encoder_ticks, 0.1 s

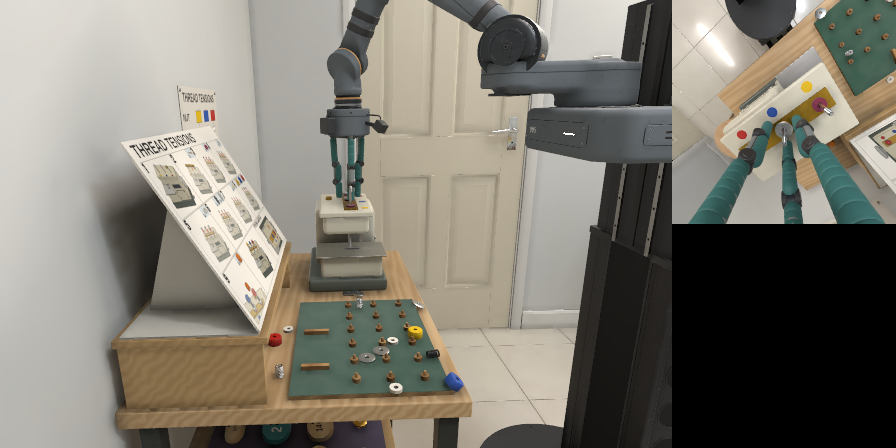R joints 4 31 42 111 -8 31 -48, 510 -210 205, 0 0 -100, -10 100 0, 36. Torso joints 865. Base. Camera 561 832 413, -2 -96 -26, -100 2 -2
2089,2398,2524,3313,1958,2402,1504,36,865,0,0,2048

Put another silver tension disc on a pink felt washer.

2095,2386,2455,3317,1938,2477,1490,44,865,0,0,2048
